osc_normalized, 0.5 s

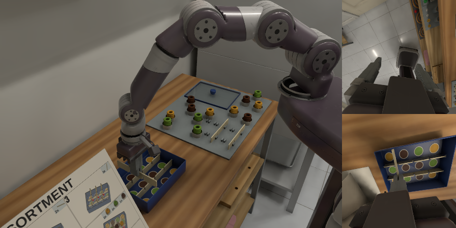R 522 -309 90, 1 0 -100, -85 -53 -1, 2. L 426 231 267, 0 0 -100, 0 -100 0, 94. Base. Camera 682 311 727, -34 -76 -56, -91 40 0

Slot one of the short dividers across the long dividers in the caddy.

[-0.011, 0.006, -0.074, 0.000, 0.000, 0.000, 0.99, 0.000, 0.000, 0.000, 0.000, 0.000, 0.000, -1.00, 0.000, 0.000, 0.000]
